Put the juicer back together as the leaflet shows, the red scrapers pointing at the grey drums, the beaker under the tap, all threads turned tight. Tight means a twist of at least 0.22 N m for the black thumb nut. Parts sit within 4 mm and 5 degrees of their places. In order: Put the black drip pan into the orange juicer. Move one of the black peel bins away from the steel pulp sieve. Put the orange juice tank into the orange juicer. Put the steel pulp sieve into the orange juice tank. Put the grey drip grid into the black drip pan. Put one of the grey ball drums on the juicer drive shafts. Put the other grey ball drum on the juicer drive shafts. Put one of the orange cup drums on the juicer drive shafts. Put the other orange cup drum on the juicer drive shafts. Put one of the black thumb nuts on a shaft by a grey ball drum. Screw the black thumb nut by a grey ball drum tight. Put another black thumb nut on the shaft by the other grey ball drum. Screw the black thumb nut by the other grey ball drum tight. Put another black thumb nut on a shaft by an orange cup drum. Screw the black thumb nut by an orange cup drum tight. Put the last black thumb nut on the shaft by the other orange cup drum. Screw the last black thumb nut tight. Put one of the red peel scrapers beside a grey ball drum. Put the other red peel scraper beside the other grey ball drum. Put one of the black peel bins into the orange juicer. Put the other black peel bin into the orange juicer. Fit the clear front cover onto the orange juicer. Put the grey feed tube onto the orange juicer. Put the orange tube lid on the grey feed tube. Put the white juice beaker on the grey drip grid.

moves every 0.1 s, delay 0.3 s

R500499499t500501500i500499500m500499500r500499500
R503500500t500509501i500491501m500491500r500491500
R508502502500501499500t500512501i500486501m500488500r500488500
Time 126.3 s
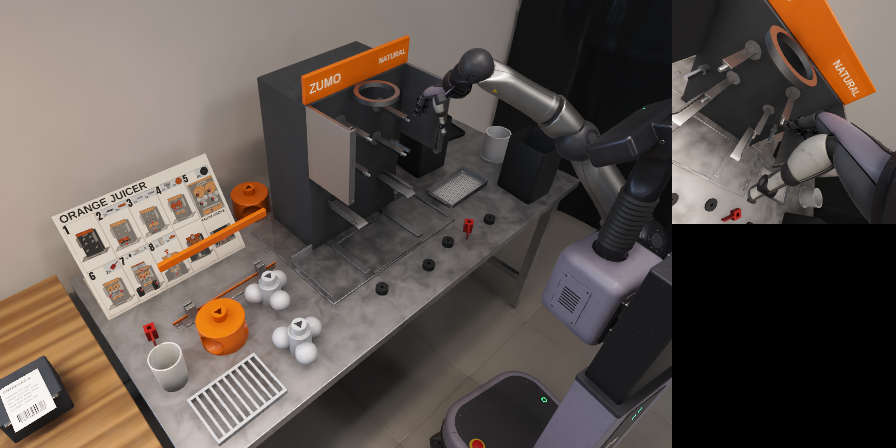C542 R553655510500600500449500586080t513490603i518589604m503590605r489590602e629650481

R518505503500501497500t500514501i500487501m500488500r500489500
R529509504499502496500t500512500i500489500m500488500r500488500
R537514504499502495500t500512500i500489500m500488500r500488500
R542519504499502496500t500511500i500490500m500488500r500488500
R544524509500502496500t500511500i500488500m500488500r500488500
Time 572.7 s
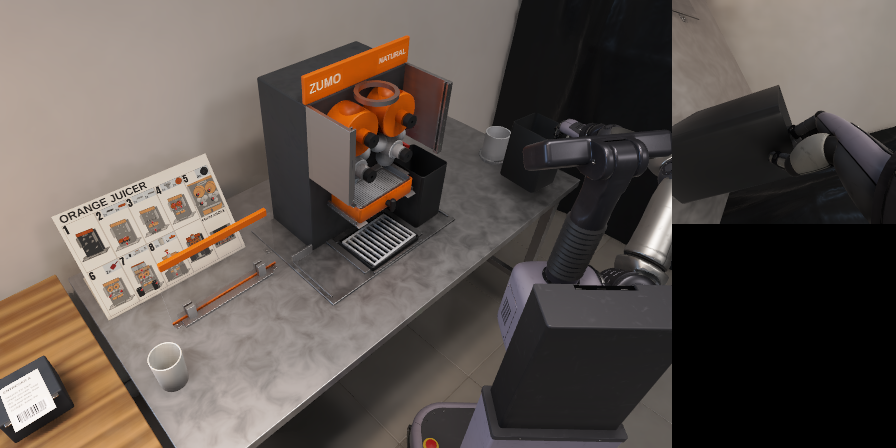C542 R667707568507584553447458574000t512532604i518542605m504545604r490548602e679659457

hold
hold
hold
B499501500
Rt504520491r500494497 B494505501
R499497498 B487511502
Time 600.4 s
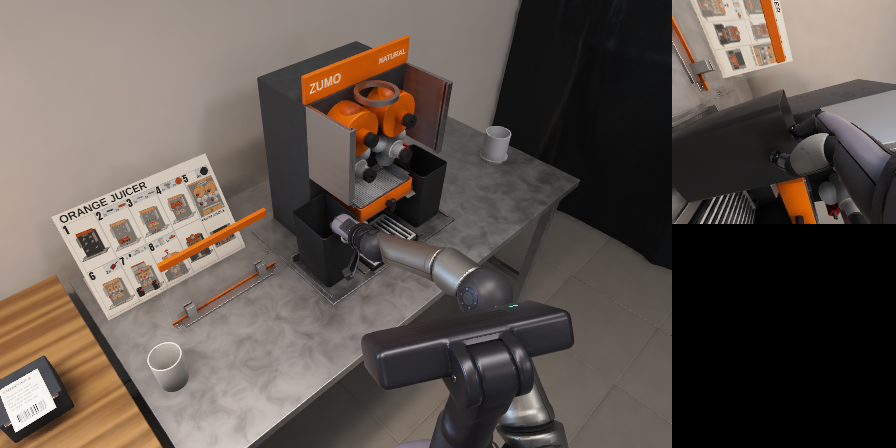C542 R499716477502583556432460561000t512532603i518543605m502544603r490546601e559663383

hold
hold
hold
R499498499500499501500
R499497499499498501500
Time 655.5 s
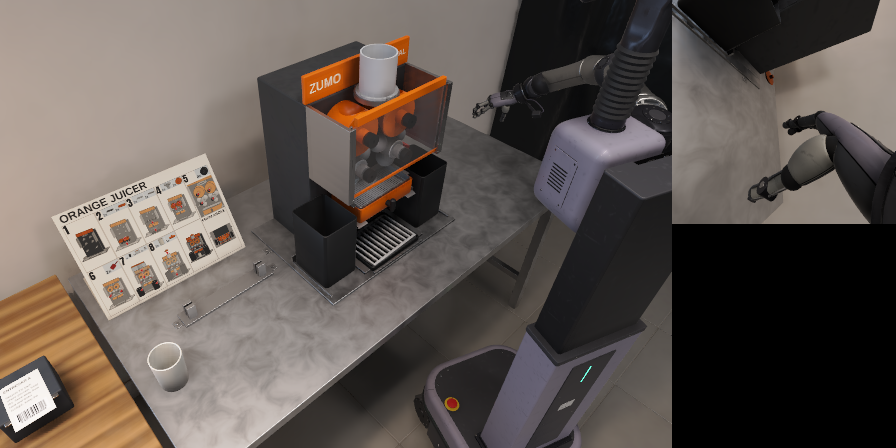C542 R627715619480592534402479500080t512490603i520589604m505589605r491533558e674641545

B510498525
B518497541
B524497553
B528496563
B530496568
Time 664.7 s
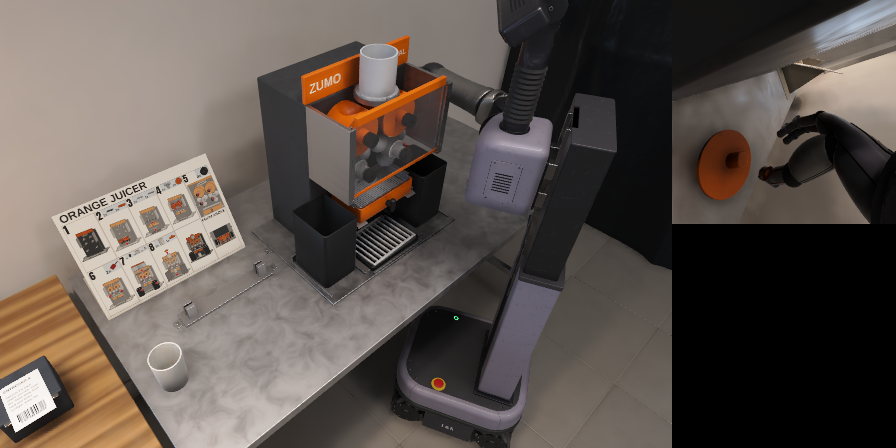C542 R484742611462592509432479429043t512512605i520568605m505568605r491534556e569668594

R502508500t500496500i500501500r500500501
R503518501
R503529502
R502532502
R502530500
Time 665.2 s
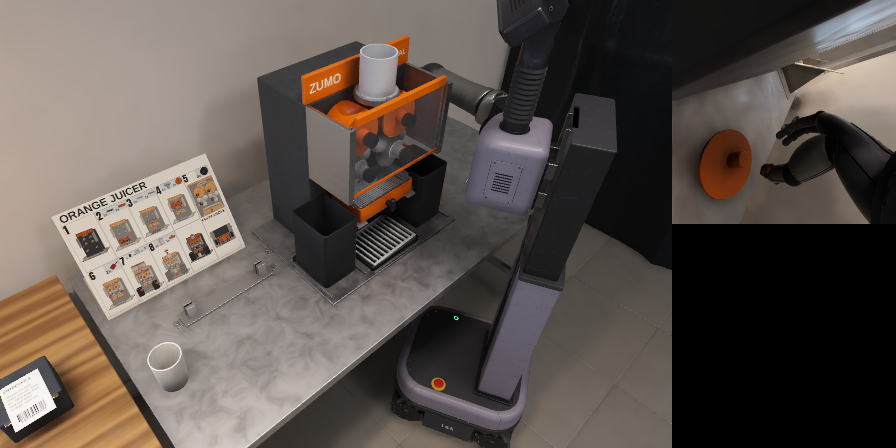C542 R484743611462592509432479429038t512514605i520565605m505565605r491534555e569669594

R501523500
R501515499
R500508499
R501504499
hold
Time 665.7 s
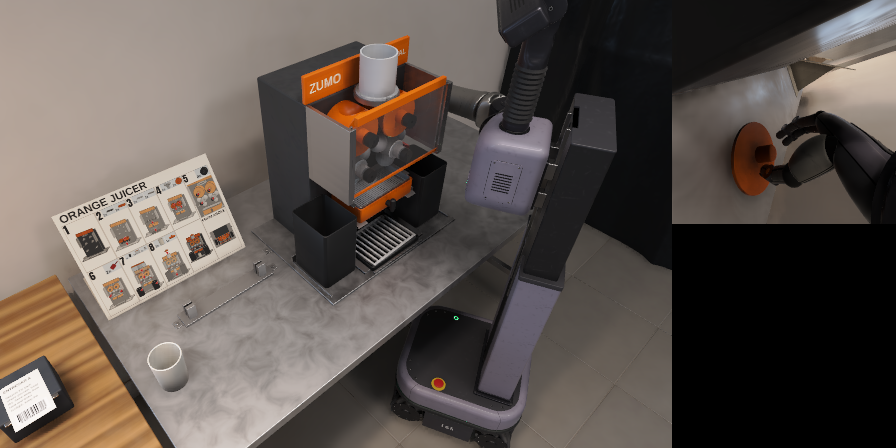C542 R484755612462592509432479429039t513513604i520565605m505565605r491534555e567679592

hold
Rt500505500i500495500m500495500
hold
Rt501505500i500495500m500495500
Rt501504500i500494500m500495500
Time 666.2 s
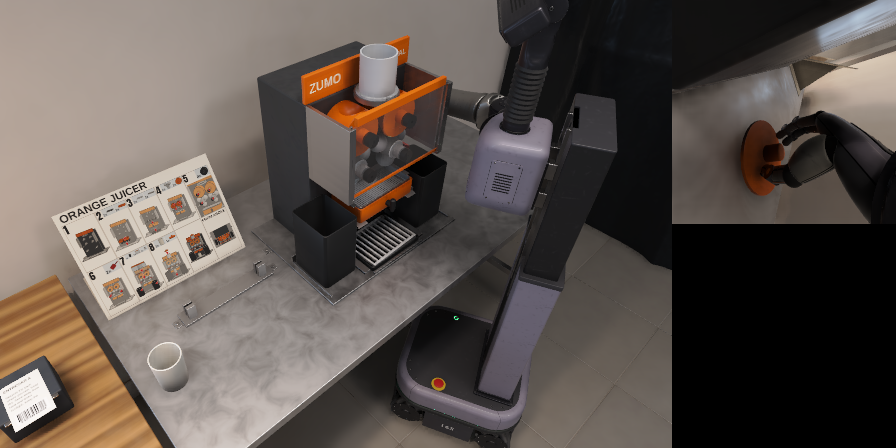C542 R484757612462592509432479429038t512514604i520565605m505565605r491534555e567681591

Rt501504500i500495500m500495500
Rt501504500i500494500m500495500
Rt501504500i500494500m500495500
Rt500504500i500494500m500495500
Rt500504500i500494500m501500500
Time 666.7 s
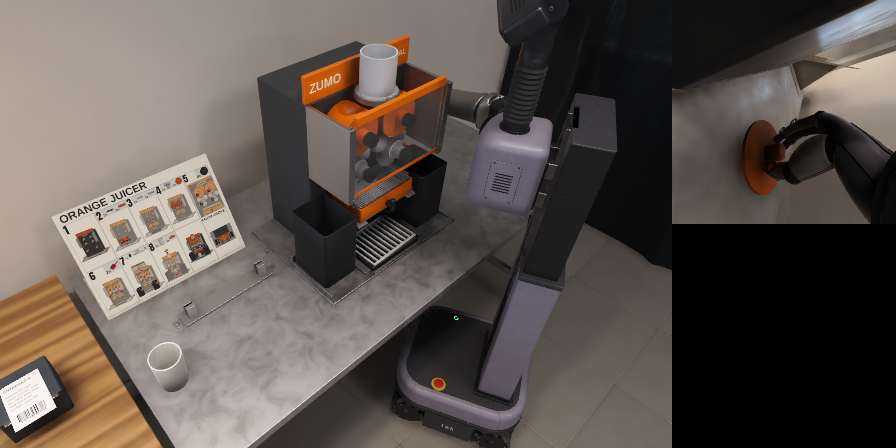C542 R485757612462592509432479429023t512520604i520556606m505556605r491534555e567682591

Rt500504499i500497499m500498499
Rt501512496i499494497m500494497r500500498
Rt502515496i498493497m499492497
R500496499t502514496r500500497
R500491499t502514496i499492497
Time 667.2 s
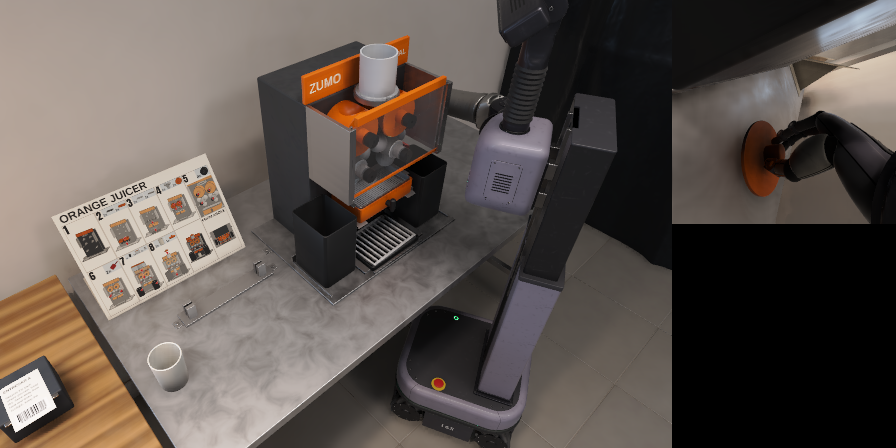C542 R484757612462592509432479429017t512523605i520551606m505554605r491534555e567682591

R500484499r500500498
R500475499r500500498
R501473499
R501476499t501516495r500500498
R501483499t502518494i498491497m500492497r500501498
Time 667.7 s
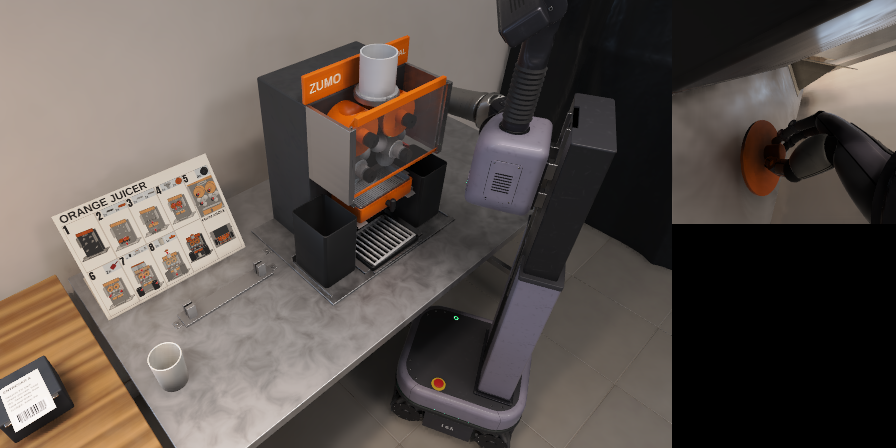C542 R484754612462592509432479429014t513524604i521551605m504552605r491534552e567680591

Rt502520493i498490497m500491496r500501498
Rt502520493r500501498
Ri497489496
Rr500501499
hold
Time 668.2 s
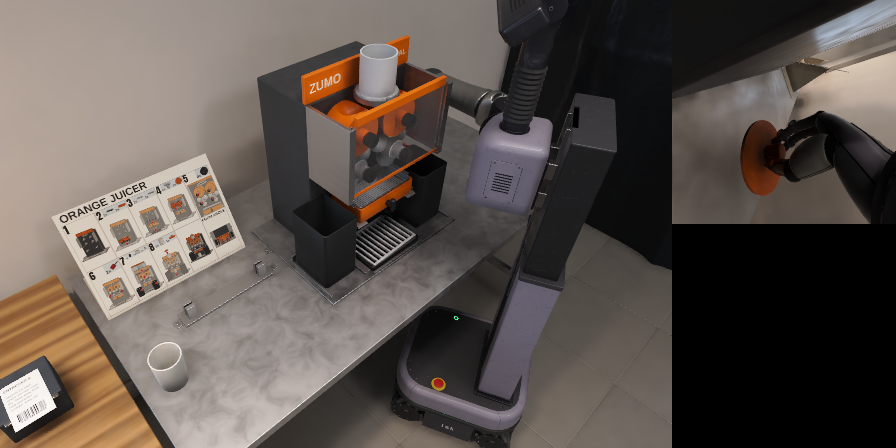C542 R484747612462592509432479429014t513525604i521551605m504552605r491535549e569672594

R501498500
R503496504500504502500
R506493511499509504500
R512486522499516509500
R517478530498523512500
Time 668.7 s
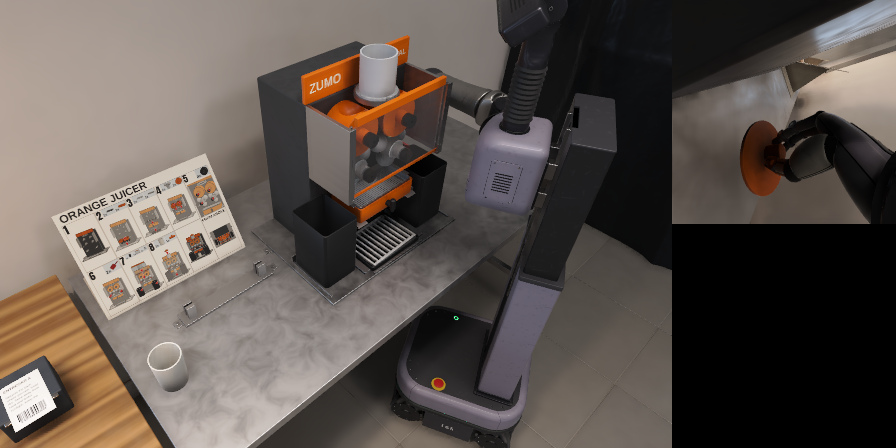C542 R485747612462592509432479429014t513524604i520551605m504552605r491536547e569672594

R522467534497527514500
R523456533497529514500t501514496i499492497m501494498r500501499
R524447529497529514500
R523441524496528513500
R522440518496525511500t501516495
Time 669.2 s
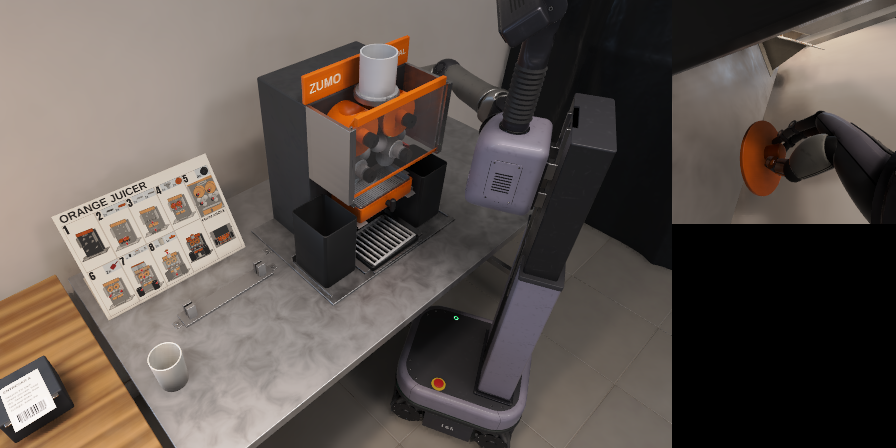C542 R490740623453586519420467450014t513524604i520551605m504552605r491536547e582668601

R520439513497522509500t501518494i498491497m499493497
R519437509497520508500t502520493i498490496m499492496
R519434506497519507500t502521492m499491496
R519431503497518507500
R518429499497517506500t502520493
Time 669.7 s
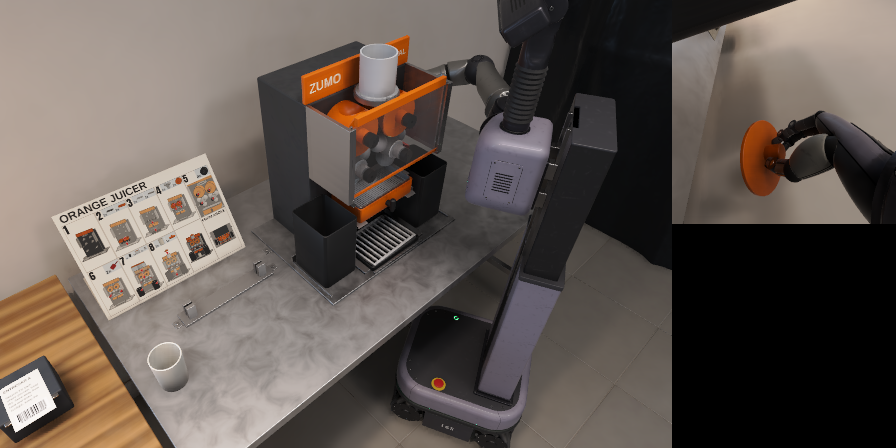C542 R498717632449580533414452484014t512524604i520551605m505552605r491537546e607668607

R517429495497516505500
R516429491496515504500
R516430488496513503500
R516430486496512503500
R516431483497511502500
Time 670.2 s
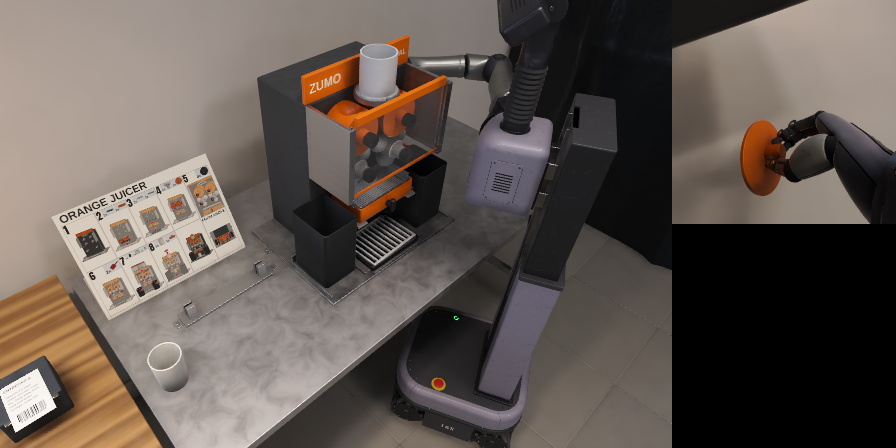C542 R506689633452577541417444507014t512525604i520551605m504552605r491537546e620667607

R515431480497510501500
R514432477497509501500
R514432475497508500500
R513433472496507500500
R513434469496506499500
